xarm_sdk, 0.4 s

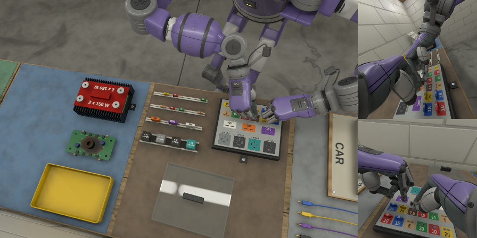R 447 222 71, -7 48 -87, 97 24 6, 0, tips 16 41 125, 17 56 126, 7 45 63, -10 43 56. L 435 258 85, 14 -32 -94, -61 72 -34, 0, tips 21 -44 81, 17 -47 124, 6 -43 74, -10 -40 66. Base. Camera 800 255 827, -27 -28 -92, -54 84 -9
right.set_servo_cartesian([446.6, 221.5, 70.9, 176.4, -29.0, 105.5])
right.set_gripper_position(0)
right.move_thumb(15.7, 40.5, 124.7)
right.move_index(17.1, 55.6, 126.1)
right.move_middle(6.7, 44.7, 63.2)
right.move_ring(-10.0, 43.3, 55.7)
left.set_servo_cartesian([434.5, 258.0, 85.3, -160.2, -5.3, -141.7])
left.set_gripper_position(0)
left.move_thumb(21.2, -44.0, 80.5)
left.move_index(17.4, -47.5, 124.4)
left.move_middle(6.0, -43.5, 74.4)
left.move_ring(-9.8, -40.2, 66.3)
base.move(0.0, 0.0, 0.0)

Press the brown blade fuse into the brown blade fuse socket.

right.set_servo_cartesian([445.8, 224.4, 58.9, 176.2, -29.1, 105.5])
right.set_gripper_position(2)
right.move_thumb(17.3, 51.4, 121.3)
right.move_index(18.5, 44.1, 122.0)
right.move_ring(-10.0, 43.5, 55.8)
left.set_servo_cartesian([434.5, 257.6, 85.5, -160.2, -5.3, -141.7])
left.move_thumb(21.2, -44.1, 80.6)
left.move_index(17.4, -47.4, 124.8)
left.move_middle(5.7, -43.4, 73.8)
left.move_ring(-9.8, -40.2, 66.2)
base.move(-0.2, -0.1, 0.0)
